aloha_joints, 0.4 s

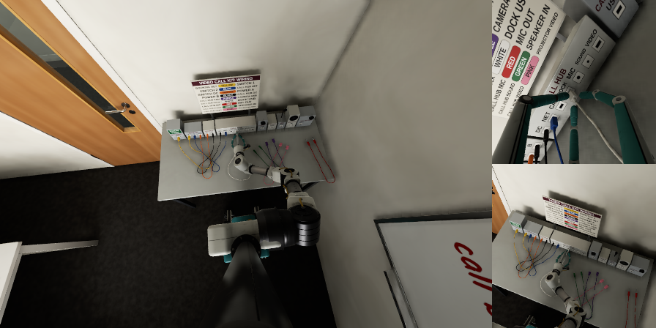R joints 39 17 -91 60 -43 -53 -59, 726 -28 40, 95 0 -31, -31 0 -95, 25, tips 0 -18 199, 17 10 200, -16 10 200. Torso joints 483. Base. Camera 33 -13 1202, 36 -4 -93, -13 -99 0
[0.686, 0.290, -1.594, 1.047, -0.757, -0.931, -1.035, 0.14, 0.000, -0.018, 0.199, 0.017, 0.010, 0.200, -0.016, 0.010, 0.200, 0.483, 0.000, 0.000, 0.000]

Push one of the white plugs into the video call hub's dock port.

[0.670, 0.272, -1.611, 0.987, -0.860, -0.958, -0.933, 0.15, 0.000, -0.018, 0.199, 0.017, 0.010, 0.200, -0.016, 0.010, 0.200, 0.483, 0.000, 0.000, 0.000]
